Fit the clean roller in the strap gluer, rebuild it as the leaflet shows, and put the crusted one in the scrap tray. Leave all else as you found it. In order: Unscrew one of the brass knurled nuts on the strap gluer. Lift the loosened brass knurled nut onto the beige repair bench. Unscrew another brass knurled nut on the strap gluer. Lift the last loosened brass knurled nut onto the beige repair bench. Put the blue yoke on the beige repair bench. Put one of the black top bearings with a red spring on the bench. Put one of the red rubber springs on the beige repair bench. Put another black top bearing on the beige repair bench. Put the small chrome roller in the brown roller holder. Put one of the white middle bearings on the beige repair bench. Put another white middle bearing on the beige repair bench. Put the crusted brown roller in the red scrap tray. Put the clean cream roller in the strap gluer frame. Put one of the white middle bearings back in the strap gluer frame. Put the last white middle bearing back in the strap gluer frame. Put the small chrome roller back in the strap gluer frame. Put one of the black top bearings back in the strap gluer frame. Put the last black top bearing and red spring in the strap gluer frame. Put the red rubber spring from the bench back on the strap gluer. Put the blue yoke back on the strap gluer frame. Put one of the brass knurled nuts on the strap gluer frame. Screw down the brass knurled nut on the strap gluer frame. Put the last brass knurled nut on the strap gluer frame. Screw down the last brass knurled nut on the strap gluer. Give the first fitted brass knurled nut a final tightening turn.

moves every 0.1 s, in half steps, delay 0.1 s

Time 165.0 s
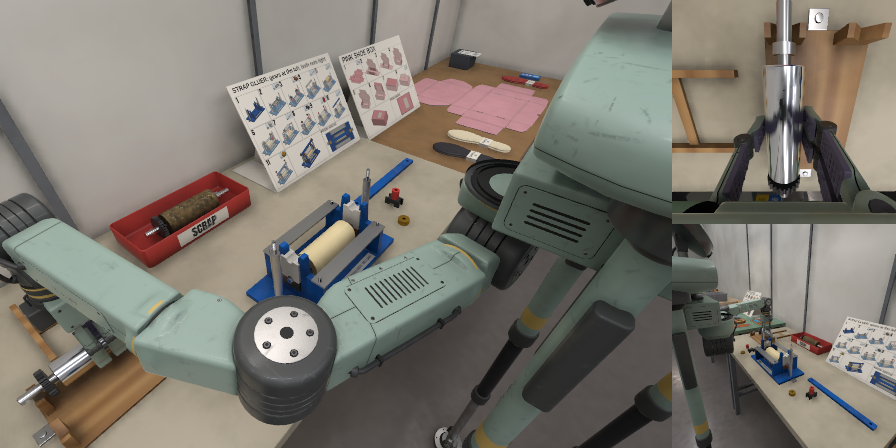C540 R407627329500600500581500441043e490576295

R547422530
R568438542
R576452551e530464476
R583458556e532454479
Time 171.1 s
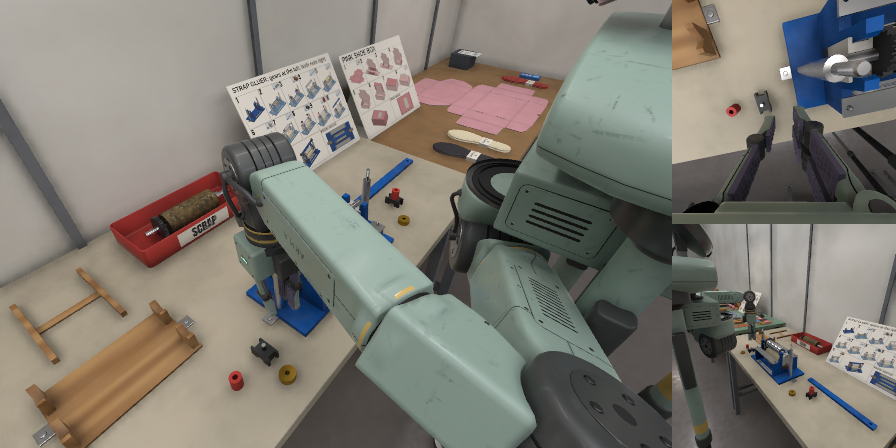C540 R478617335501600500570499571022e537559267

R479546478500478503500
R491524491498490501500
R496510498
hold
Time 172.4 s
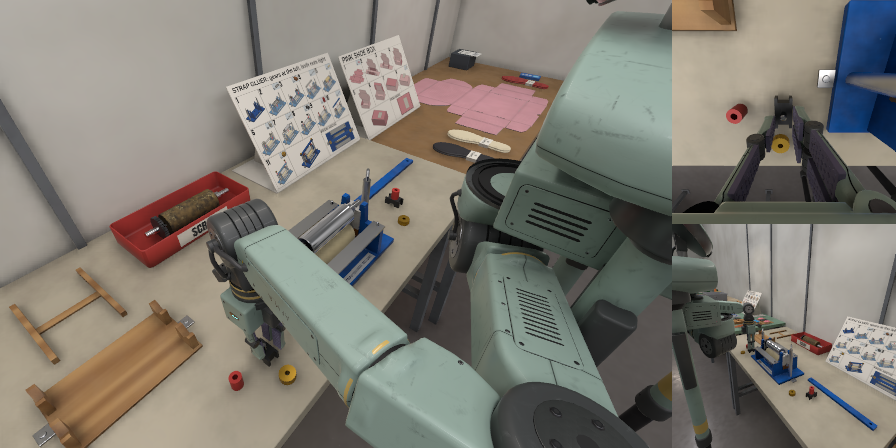C540 R474633331500600500559500580022e536564266

hold
R500500500501500502478
hold
R500500500500500500500
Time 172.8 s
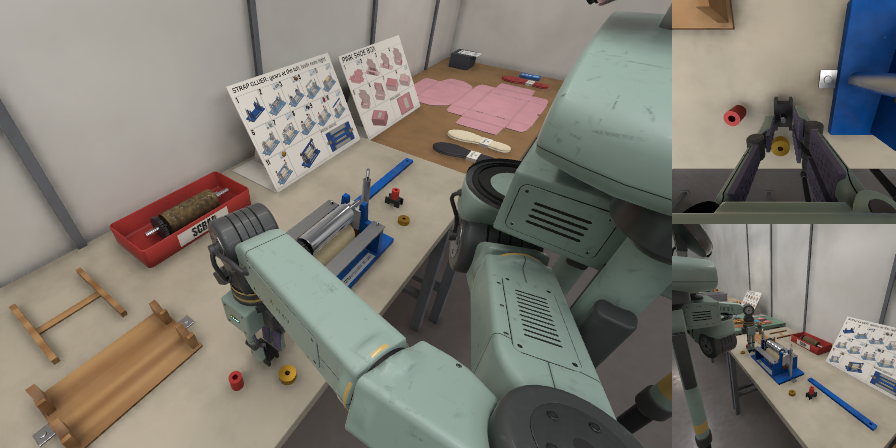C540 R474634331500600500559500580021e536565266

hold
hold
hold
hold
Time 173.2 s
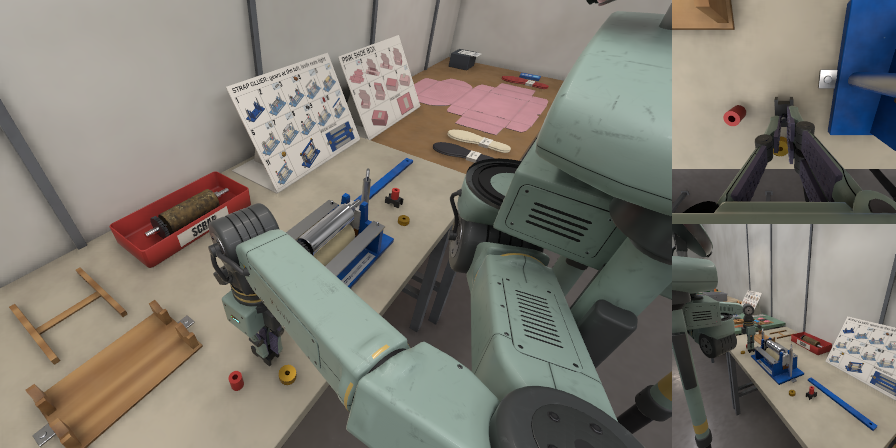C540 R474634331500600500559500580007e536565266

hold
hold
hold
R501476502
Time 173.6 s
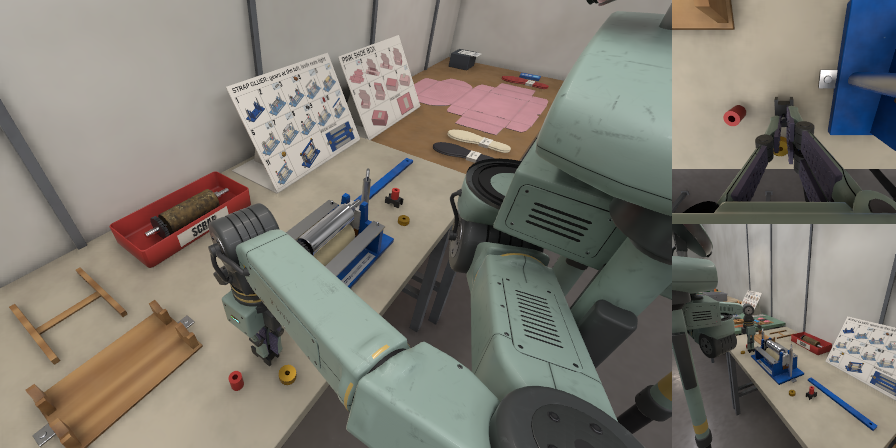C540 R474634331500600500559500580007e536565266

R506446505
R522418516
R537404530
R545398542e501474509
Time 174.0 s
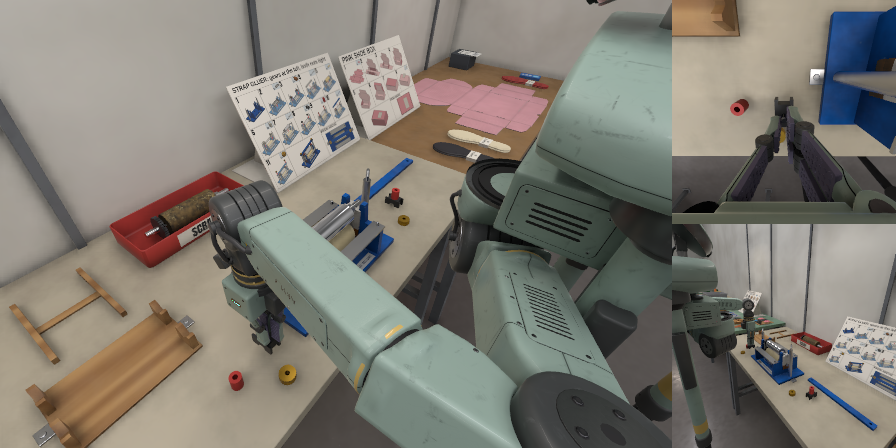C540 R477620334499600500559501580007e539557268

R550398548e490482510
R547402558e465490516
R538410569e446482527
R518434579e421484540
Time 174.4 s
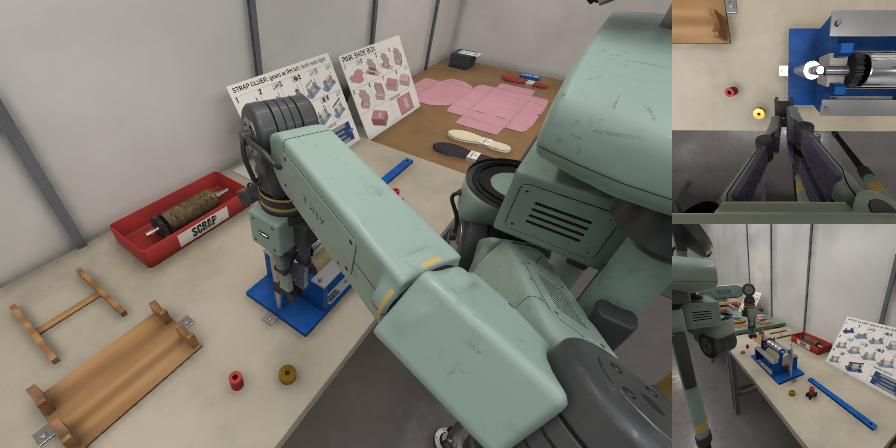C540 R487598345499600500559501580007e533553271

R498458586e405490549
R484500576e410506546
R477532561e427516538
R484546536e459522518
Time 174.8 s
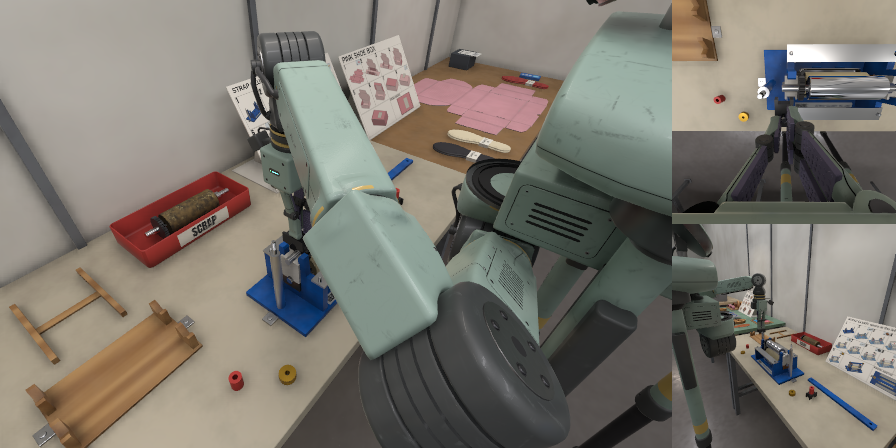C540 R486593362500600499559500580007e515553281

R492544513
R498526501
R500512500
hold
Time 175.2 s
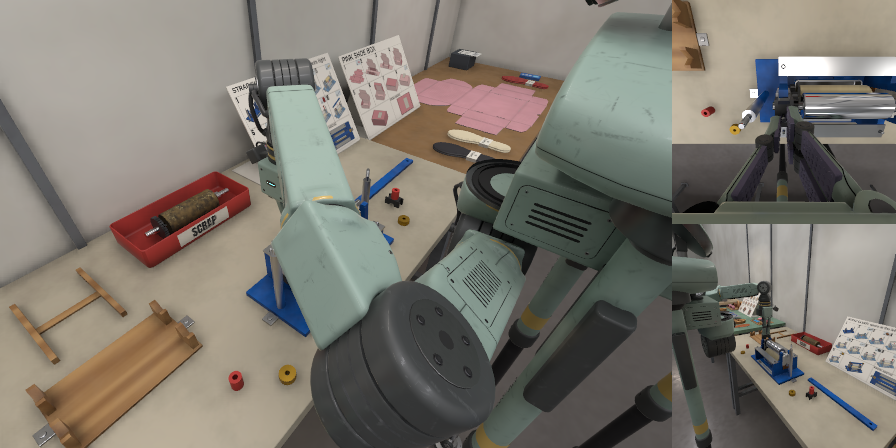C540 R485600365500600500559500580007e513556281

hold
hold
R500502500
R500506500
R500510500
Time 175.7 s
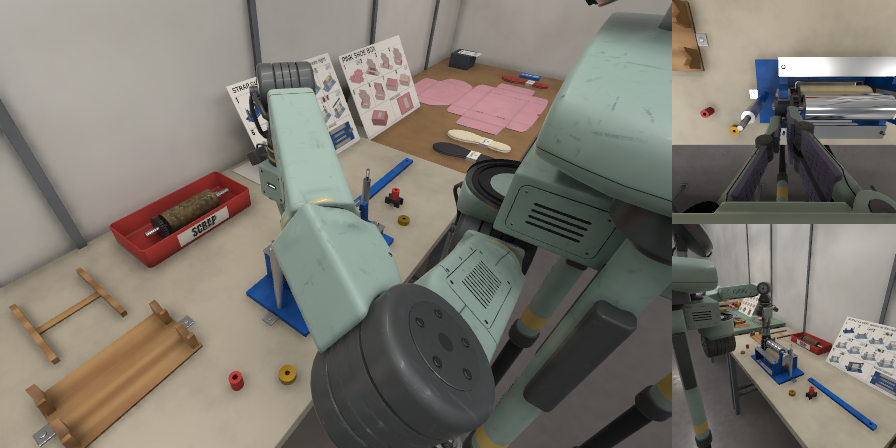C540 R485601365500600500559500580007e513556281

R500512500
R500512500
R500512500
R500510500
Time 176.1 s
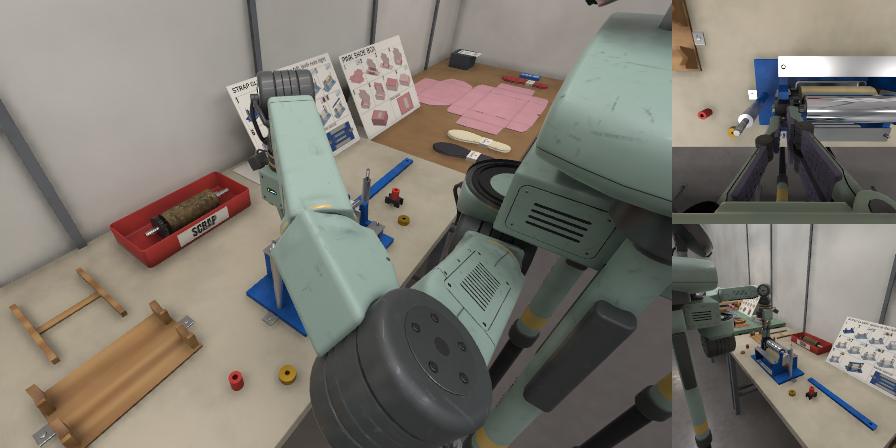C540 R485603365500600500559500580007e512557280

R500510500
R502510499
R502508499
hold
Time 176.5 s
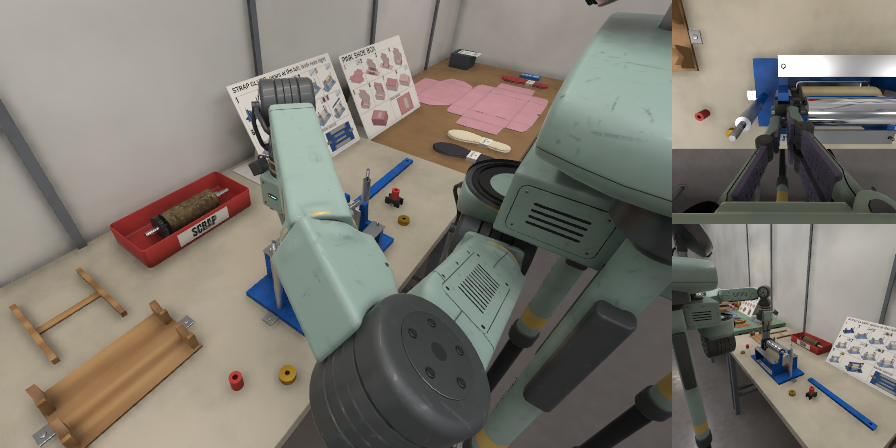C540 R485606365500600500559500580007e512558280

hold
R500500500500500500514
R500500500500500500513
hold
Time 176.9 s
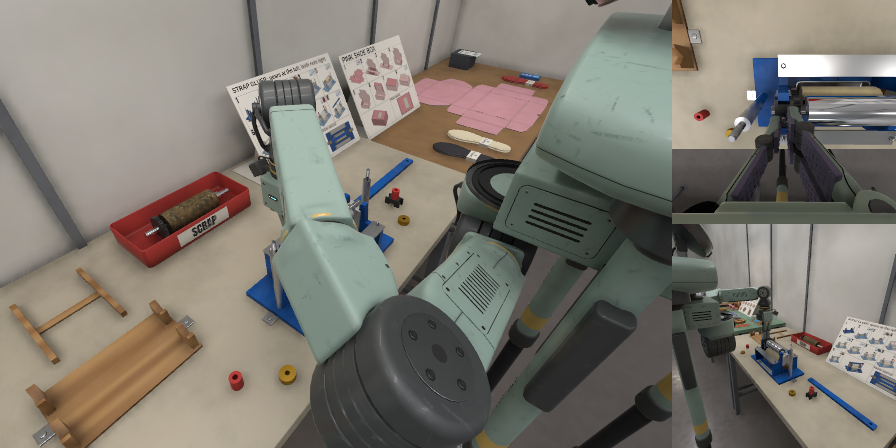C540 R485606365500600500559500580015e512558280

hold
hold
hold
R501474502500500500518
R505450506
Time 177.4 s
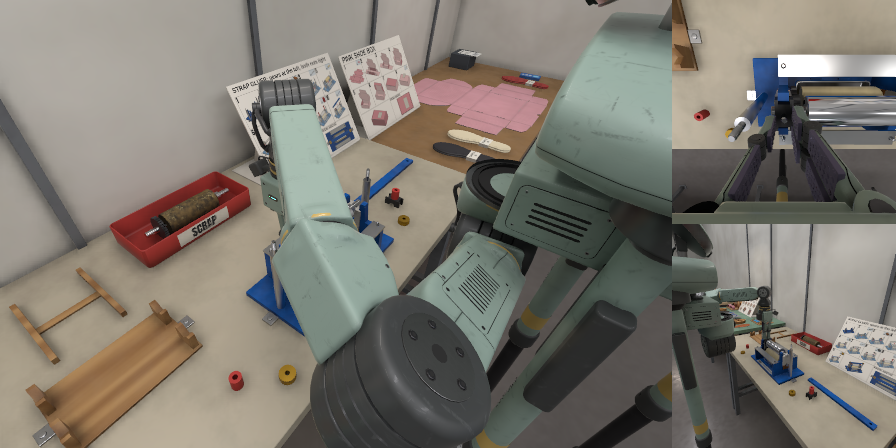C540 R485605365500600500559500580020e513558280

R524442520
R549448536e490466524
R572464554e465482537
R590482570e443492554
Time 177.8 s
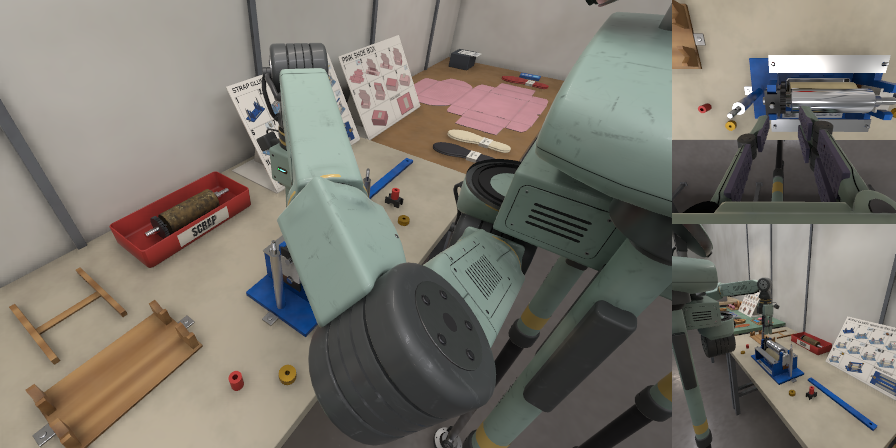C540 R495592373499600500559500580038e510551286

R598500580e437486570
R597510583e436480586
R592520589e427486607
R584526595e413506632
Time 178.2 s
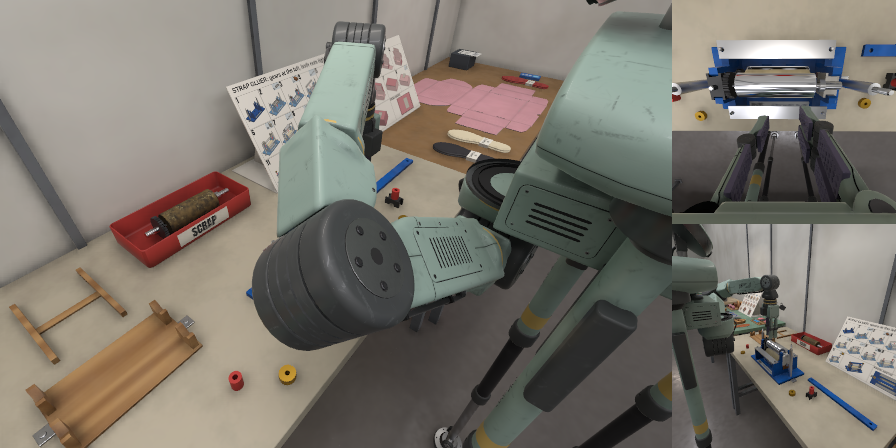C540 R513593388499600500559501580038e495547305

R573534598e418520649
R568542601e431524661
R561548604e450528660
R554552604e468536657
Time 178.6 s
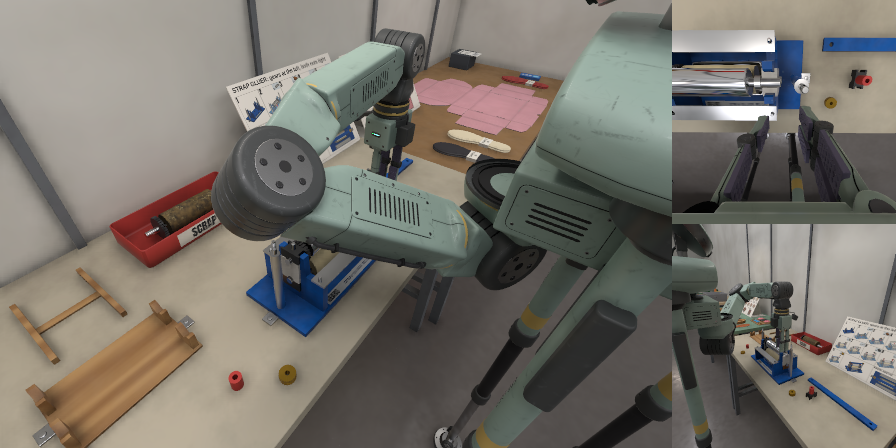C540 R529601410499600499559501580038e480551339

R548556604e482540646
R544560604e499528632
R537560602e513514614
R529556588e517514591
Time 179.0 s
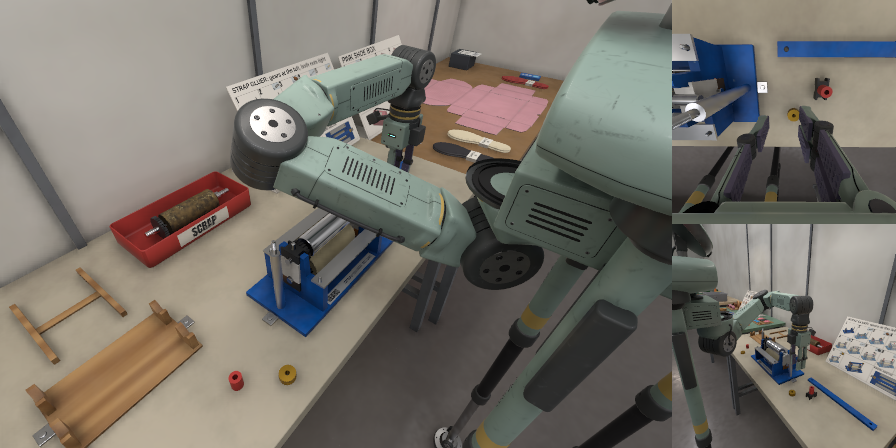C540 R539613433500600499559501580038e479557369

R519546568e515516568
R511532546e509516543
R505518524e505508521
R501508509e502502506
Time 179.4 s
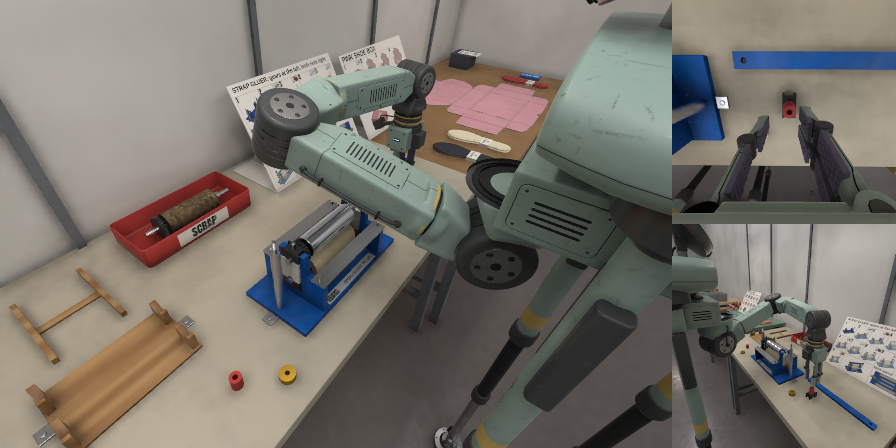C540 R543622446500600499559501580038e482559380

Re500502500
hold
R500500500500500500500
hold
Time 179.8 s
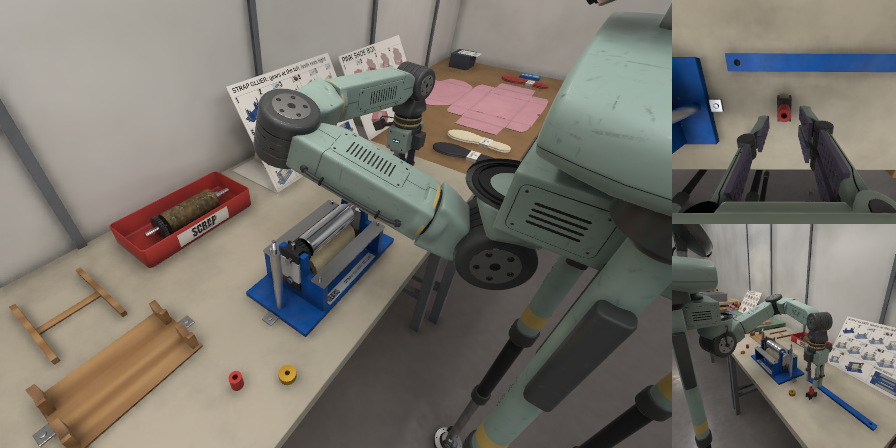C540 R543622446500600500559500580038e482560380

R500504500
R500518500
R500532500
R500544500
R500548500
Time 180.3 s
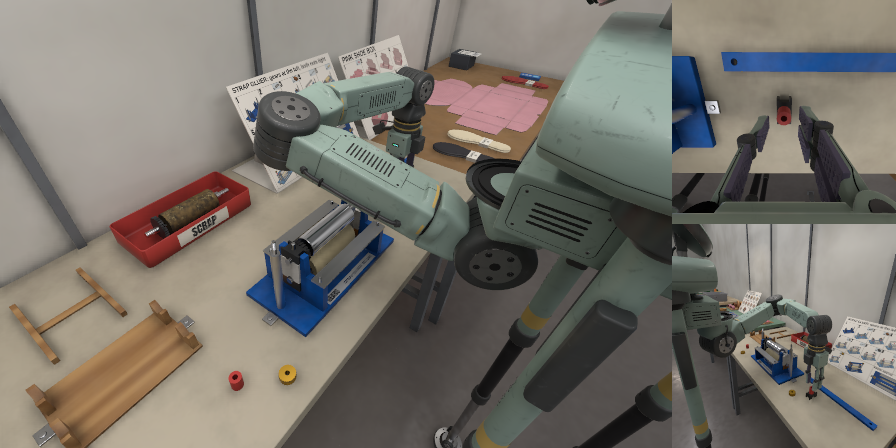C540 R543628446500600500559500581038e481562381

R502542499
R500534500
R500520500
R500508500
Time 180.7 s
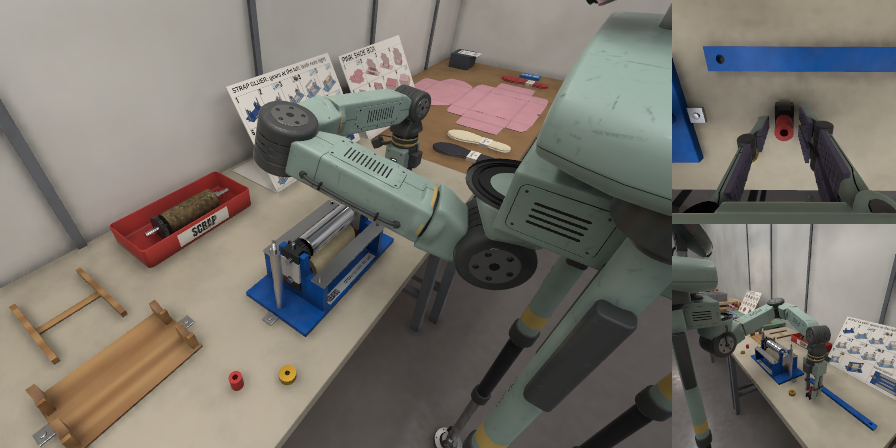C540 R543636446500600500559500581038e481565382

hold
hold
R499500498500500500478
hold
R500500500
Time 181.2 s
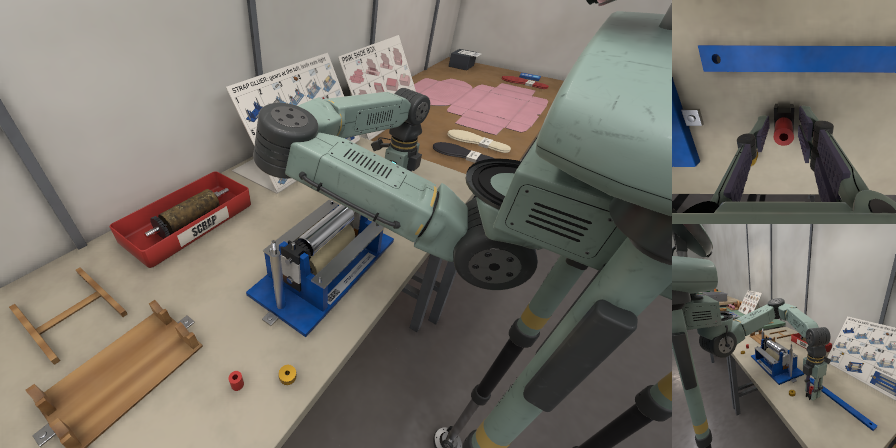C540 R543637446500600500559500581036e481565381

hold
hold
hold
hold
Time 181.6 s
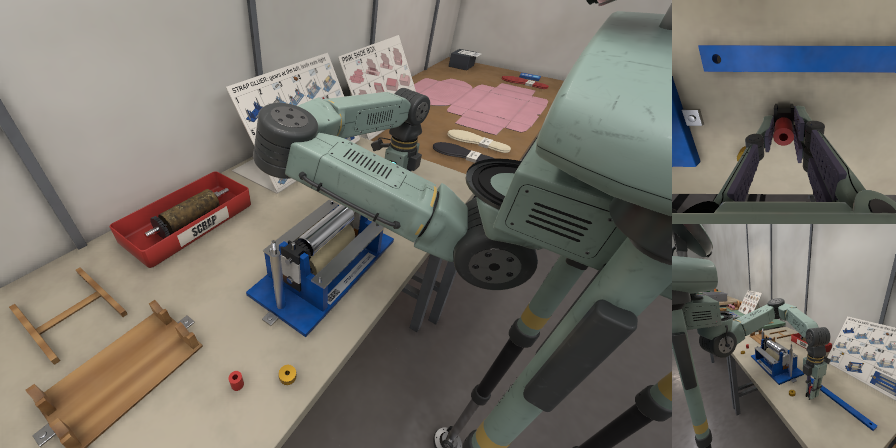C540 R543637446500600500559500581024e481565382

hold
R500500500500500500490
hold
hold
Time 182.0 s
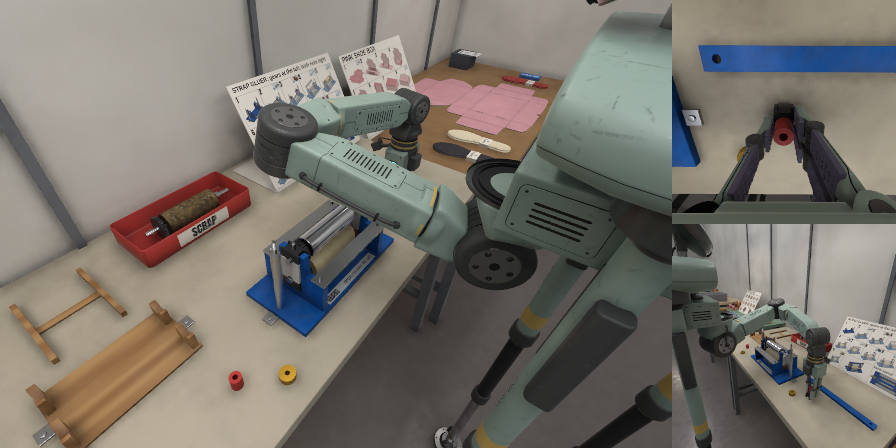C540 R543637446500600500559500581023e481565382

hold
hold
R499474498
R495444494
R485418479
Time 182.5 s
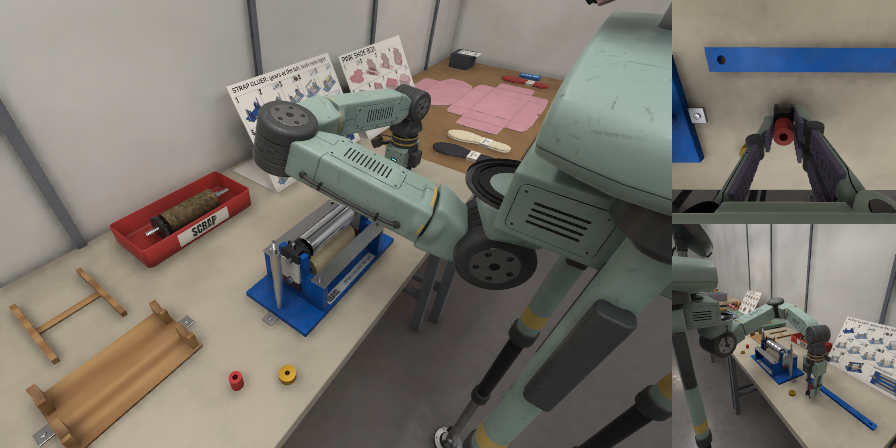C540 R542631446500600500559500580023e481562380

R474400464e494464445
R466392453e492466431
R460394448e494468428
R456398446e496470424
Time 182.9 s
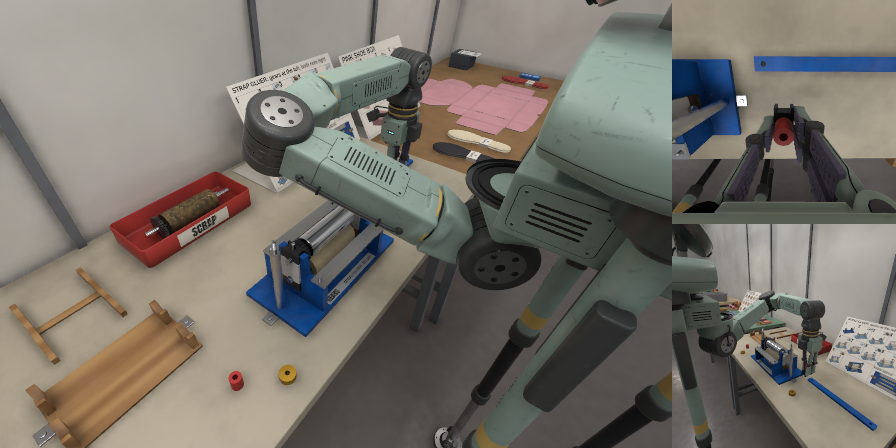C540 R535608436500600501559499581023e479555365

R452402441e499478424
R446412433e498488420
R440426425e498500415
R440464420e494520410
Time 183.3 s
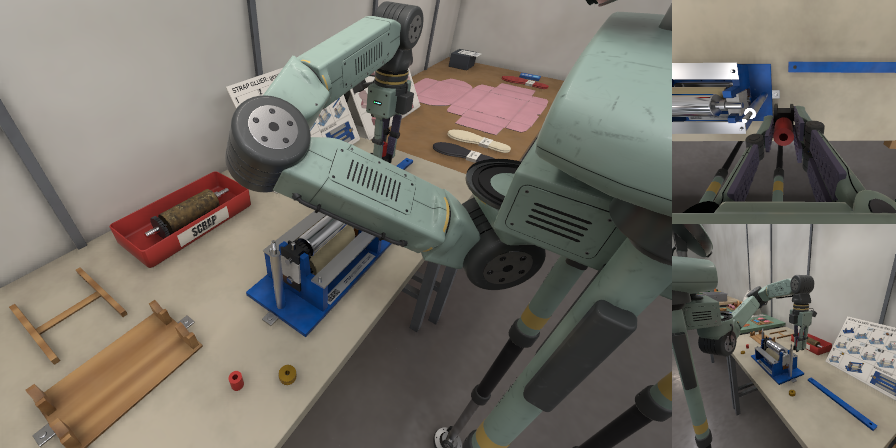C540 R524588422500600501559499580023e479552347

R441504422e502520400
R451544436e508518403
R469570453
R484568475
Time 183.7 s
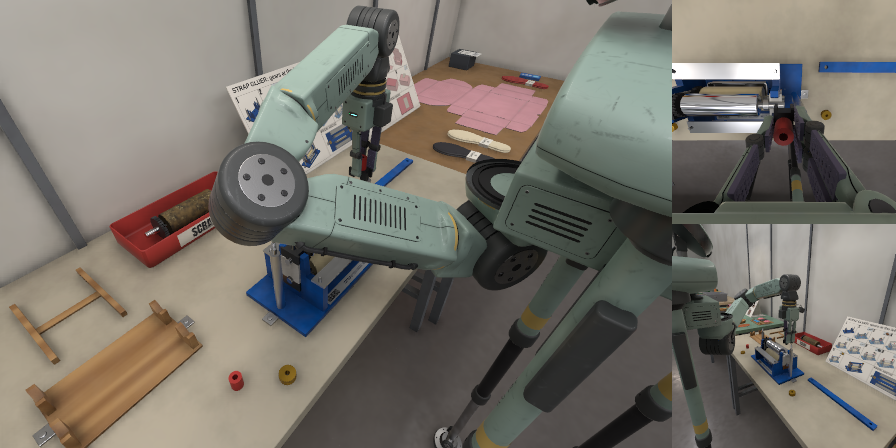C540 R514596408500600500559500581023e480559327

R493550490
R498526497
R499510498
hold
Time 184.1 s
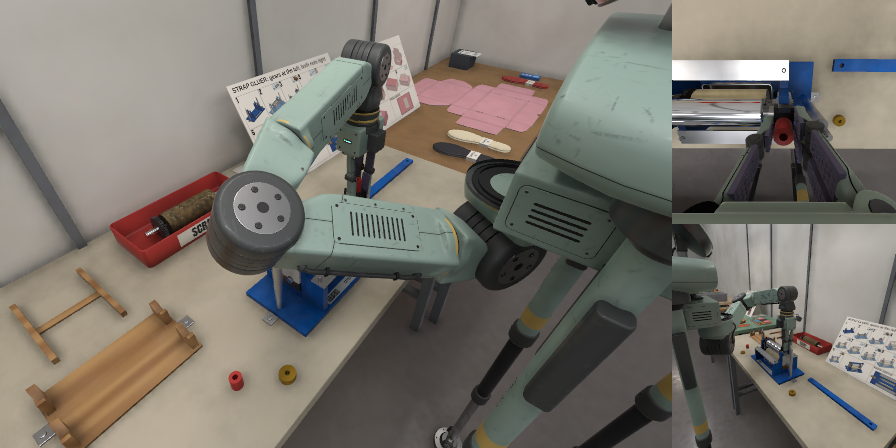C540 R513603406500600500559500580023e479562325

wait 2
R500502500
R500506500
R500510500
R500512500
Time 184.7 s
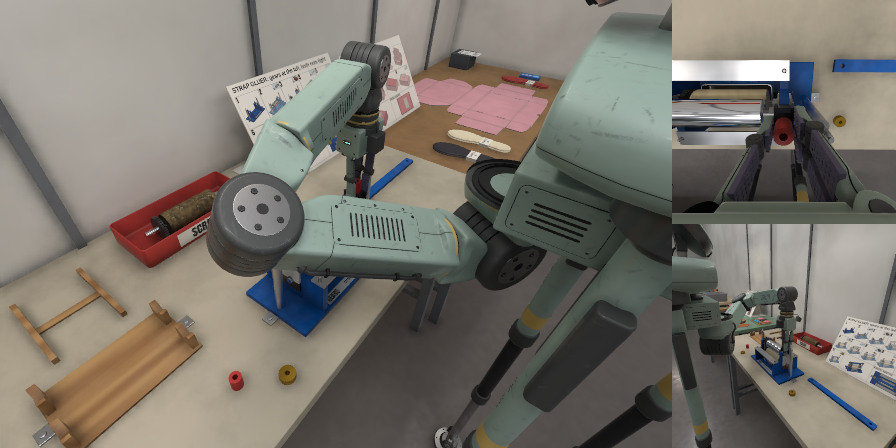C540 R513604406500600500559500581023e479563325

R500512500
R500510500
R500510500
R500512500
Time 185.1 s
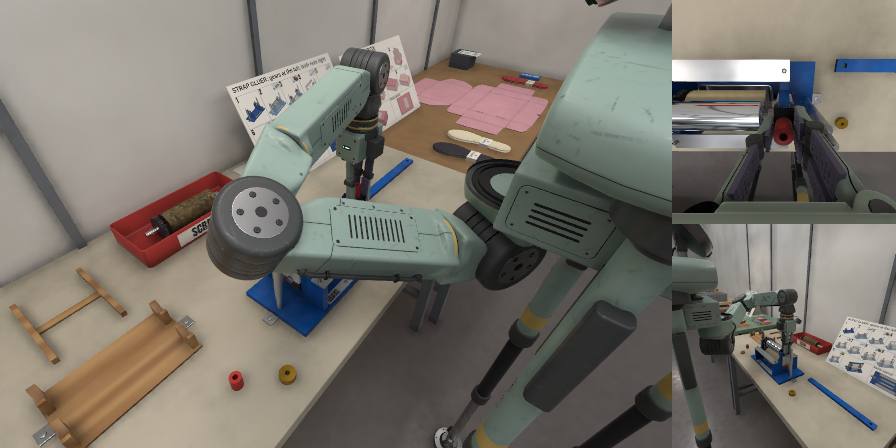C540 R513607406500600500559500581023e479564325

R500512500
hold
hold
R500500500500500500515
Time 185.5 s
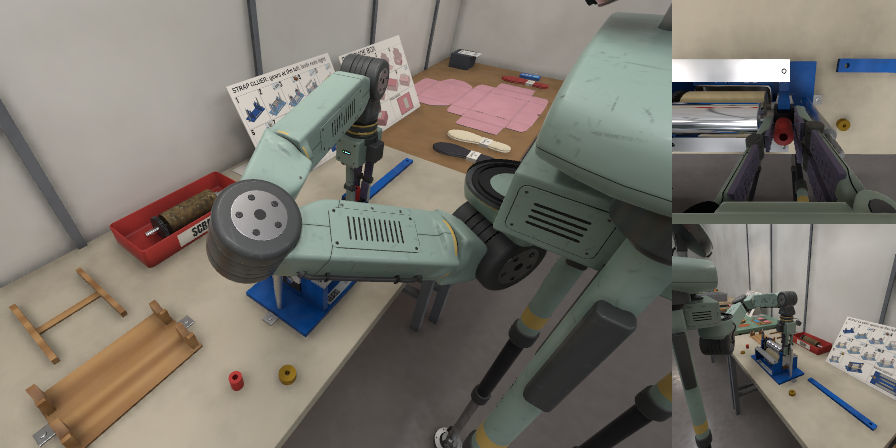C540 R513609406500600500559500581023e478565325

R500500500500500500507
hold
hold
hold
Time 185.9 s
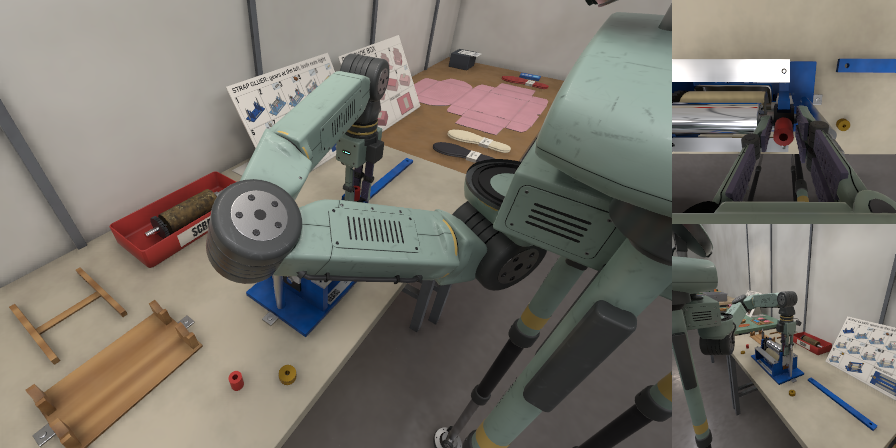C540 R513609406500600500559500581030e478565325

hold
R500476500
R500452500500500500508
R498434494
R494432485
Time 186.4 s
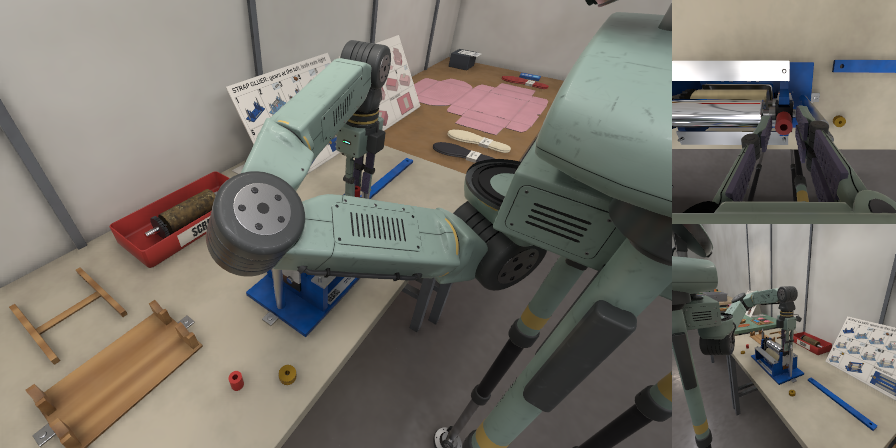C540 R513600406500600500559500580034e480560324

R481444457e528470447
R469462426e541482411
R461486405e557496384
R454502392e578502369
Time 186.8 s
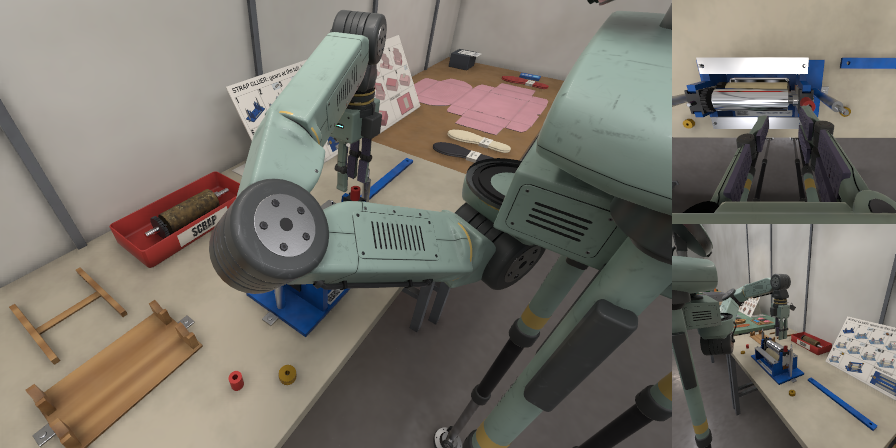C540 R506591391500600500559500581038e489557306

R452512389e593504373
R451520388e603506383
R447526393e604506402
R444534395e603506420
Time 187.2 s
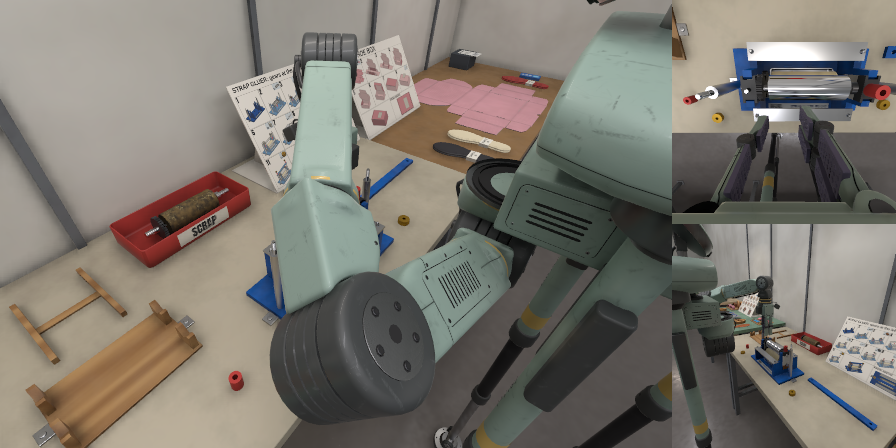C540 R495595367500600501559500581038e511559281

R442542399e597504437
R438548401e580518450
R436554405e567514463
R438558411e549522472
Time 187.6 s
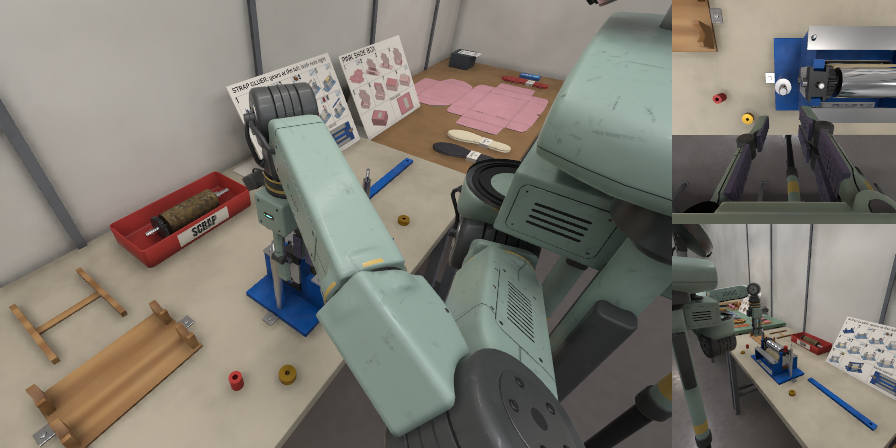C540 R482605345500600501559499580038e529562269

R438564414e530540476
R437568417
R439568423
R447560434
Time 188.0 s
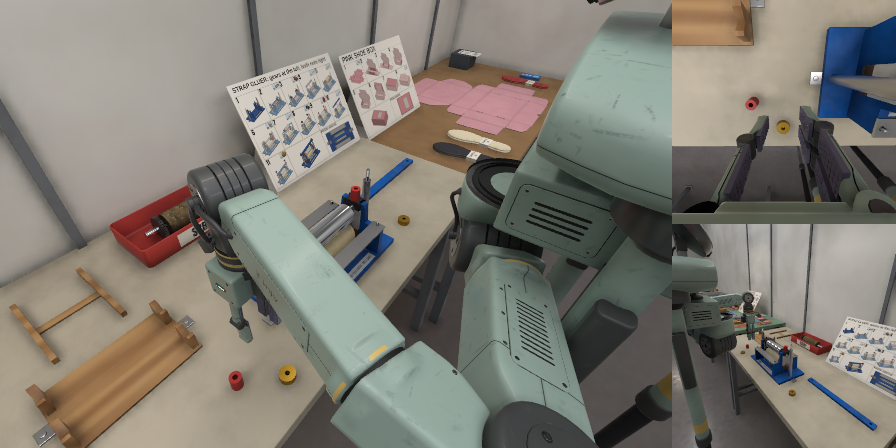C540 R469619327500600500559499581038e534571265

R461550449
R474536467
R485520483
R494508495
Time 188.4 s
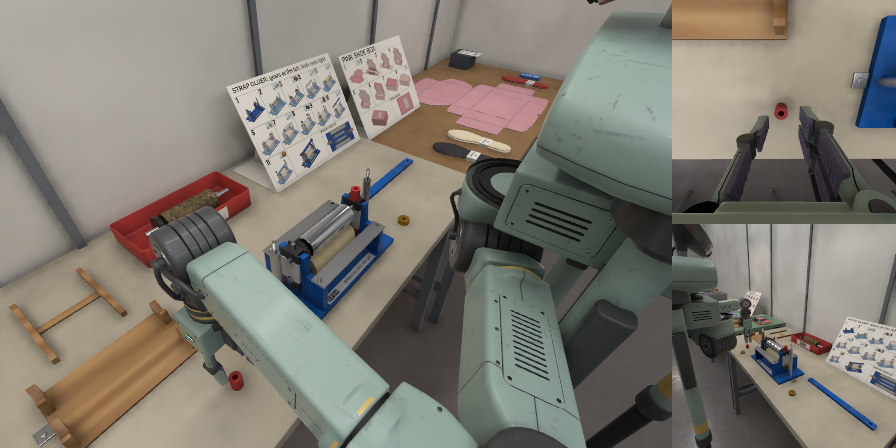C540 R463627319500600500559500580038e535576264

hold
hold
R498520501
R498540501
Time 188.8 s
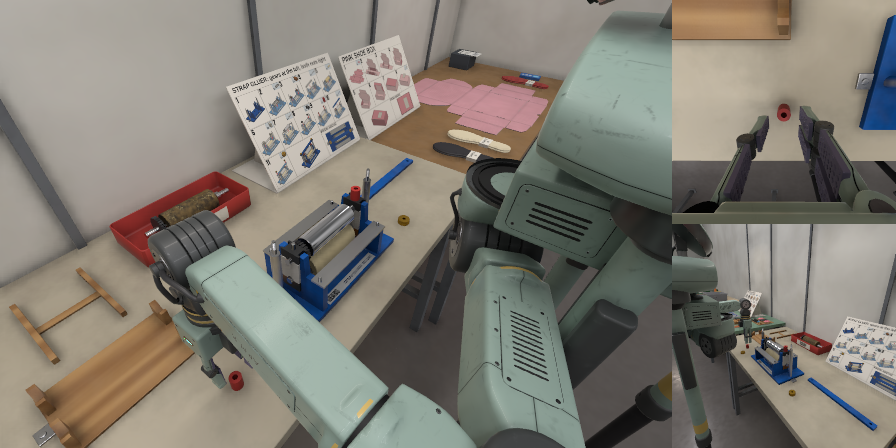C540 R463629319500600500559501581038e534577264

R500548500
R500540500
R500524500
R500510500
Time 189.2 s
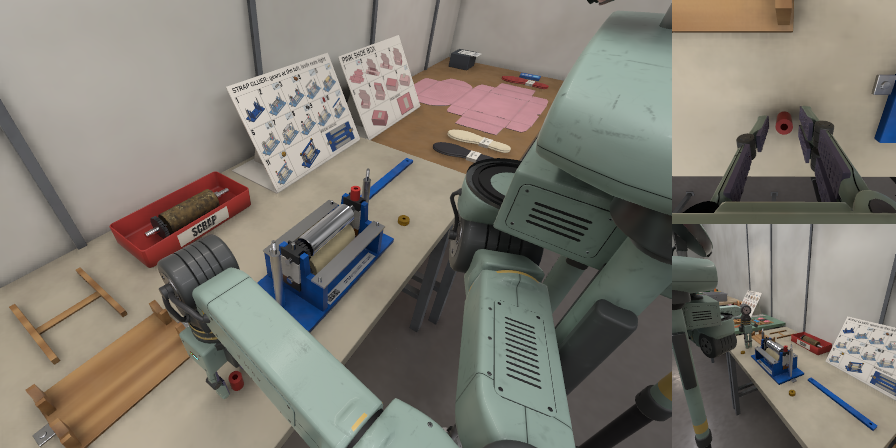C540 R463637319500600500559500581038e534581263

hold
hold
R500500500500500500475
hold
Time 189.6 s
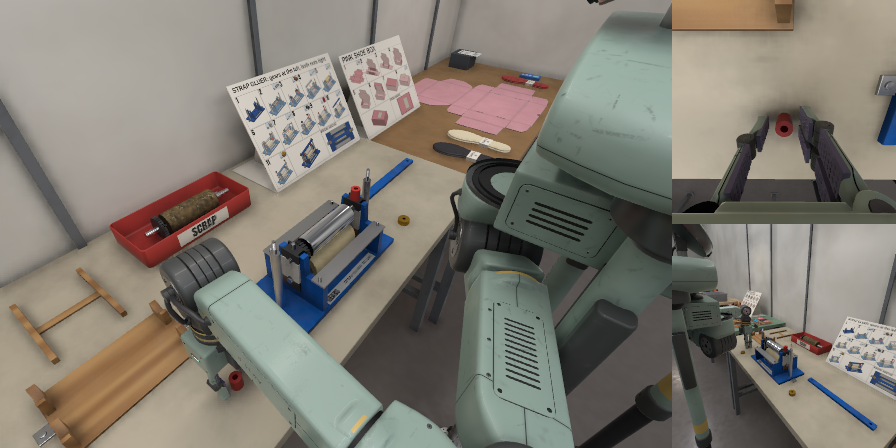C540 R463638319500600500559500581037e535581263

hold
hold
hold
hold
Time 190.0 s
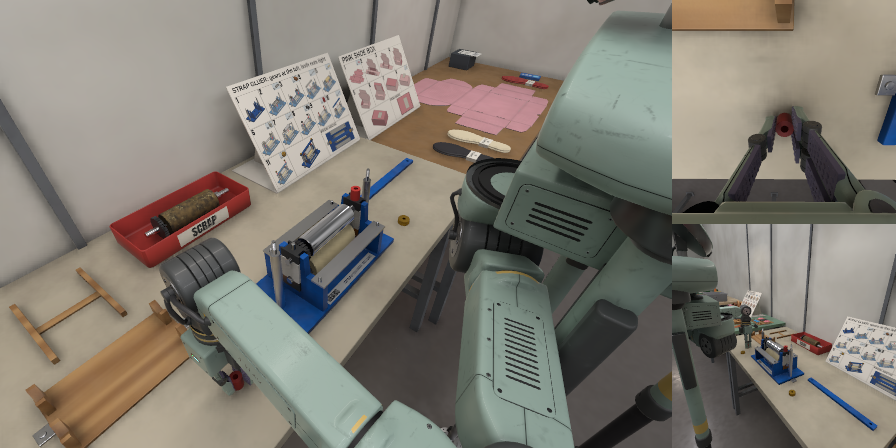C540 R463638319500600500559500581019e535581263

hold
R500500500500500500492
hold
hold
hold
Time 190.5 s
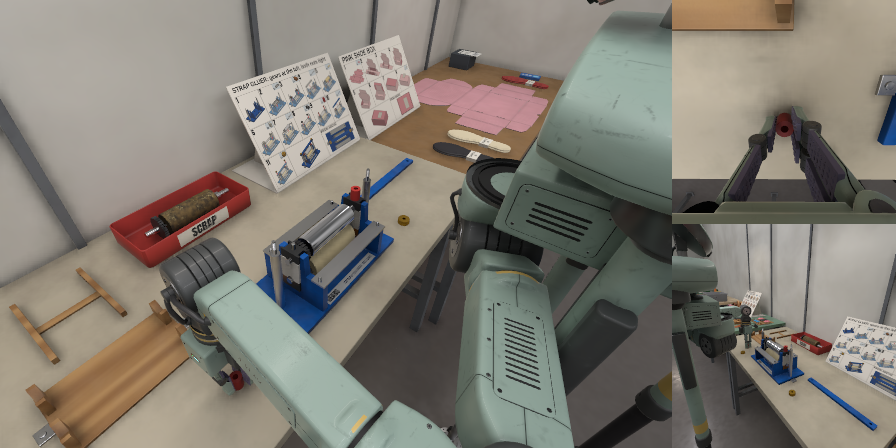C540 R463638319500600500559500581018e535581263

hold
R502472503
R508442511
R526418528
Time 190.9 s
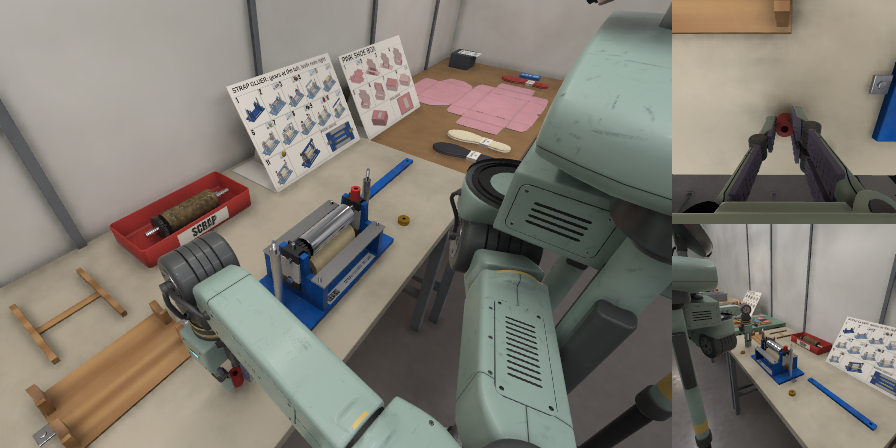C540 R464631320499600500559501581018e535578264

R541406547
R552400561
R557404572
R558412577
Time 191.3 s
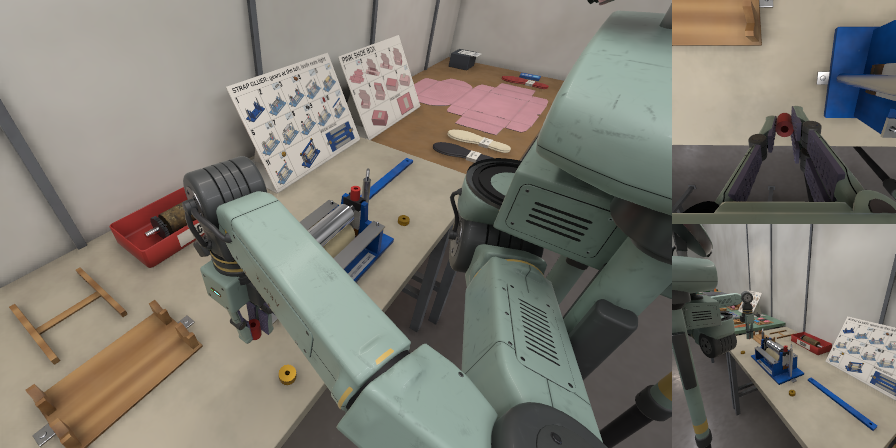C540 R474610332499600499559501581018e534565266

R553418583
R544426594
R534440604e434456548
R516474600e418486550
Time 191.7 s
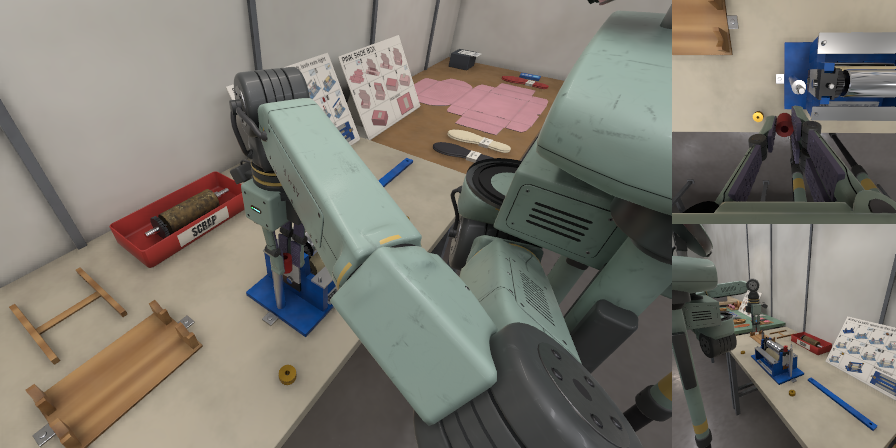C540 R484594352499600499559501580018e525553275

R499506587e425492550
R492528557
R492538530
R494528509
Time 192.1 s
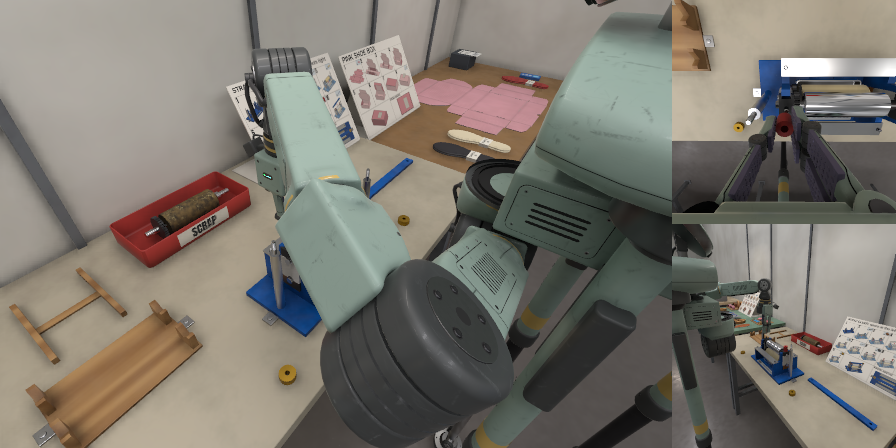C540 R483599366500600499559501581018e513552282

R498510501
hold
hold
hold
R500504500
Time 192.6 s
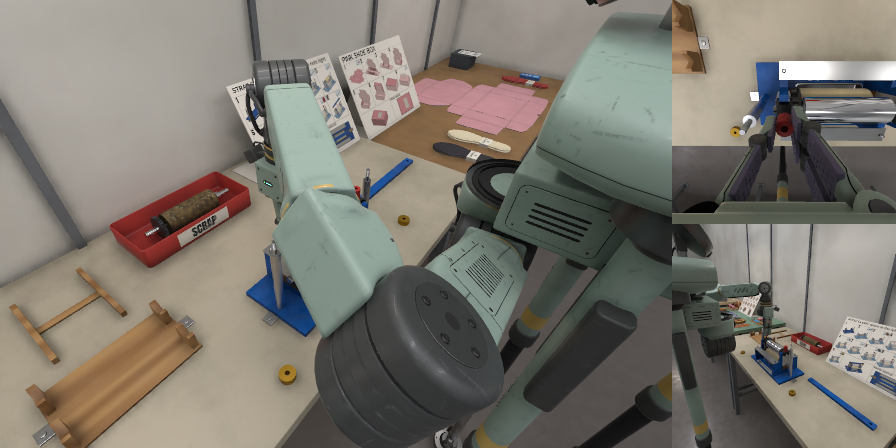C540 R483600366500600500559500581018e513553282

R500508500
R500510500
R500510500
R500512500
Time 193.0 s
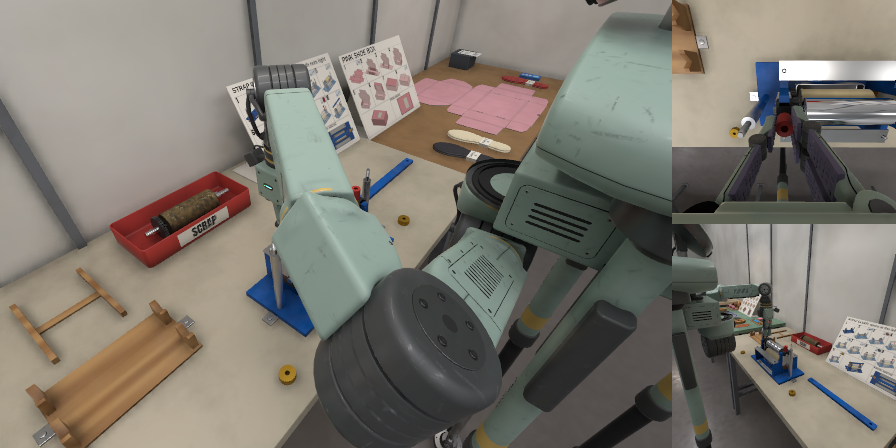C540 R483602366500600500559500580018e513554282

R500512500
R500512500
R500510500
R500506500
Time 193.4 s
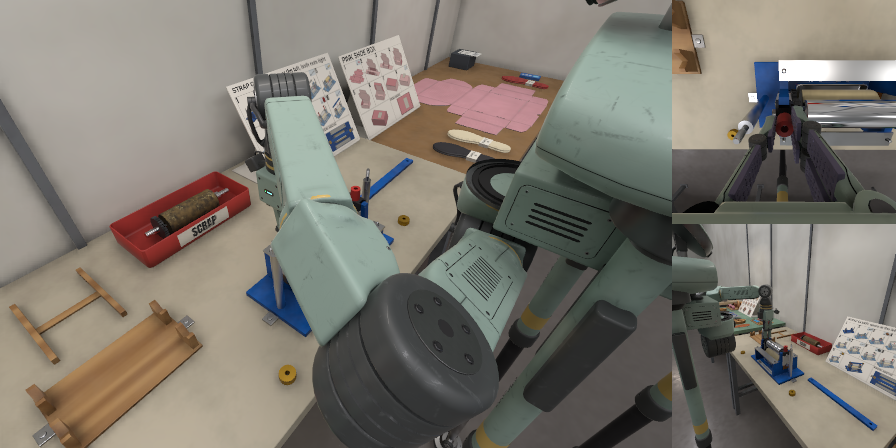C540 R483605366500600500559500581018e513555281

hold
hold
R500502500500500500514
R500502500500500500513
hold
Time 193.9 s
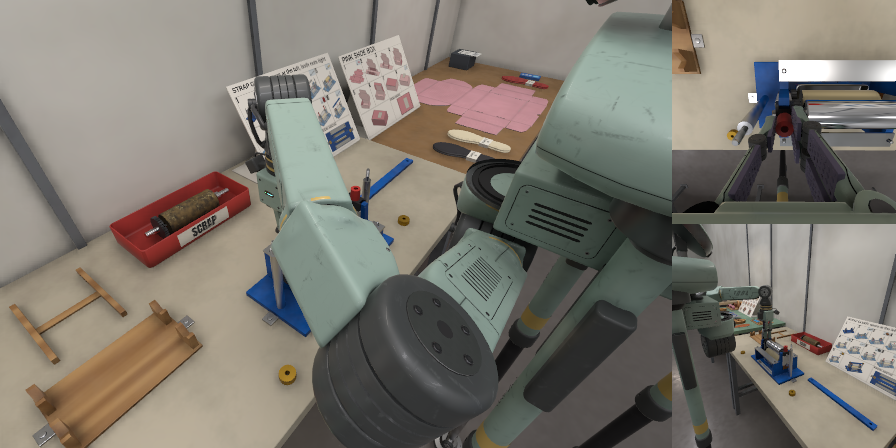C540 R483605366500600500559500581024e513555281

hold
hold
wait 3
R500476500
R501452502500502500513
